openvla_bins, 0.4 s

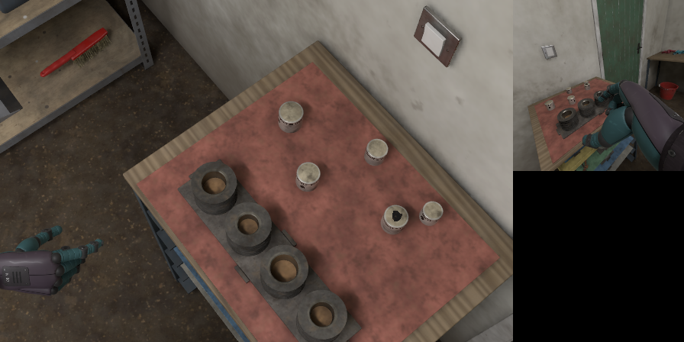R -296 111 1123, 46 -34 82, 89 21 -41, 49, tips 15 3 125, 16 89 126, 6 44 74, -10 40 66, -21 39 60. Camera 1329, -1 -39 -92

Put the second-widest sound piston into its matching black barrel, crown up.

192 111 164 133 110 116 96 128 127 127 128 130 127 128 128 129 128 128 129 128 128 129
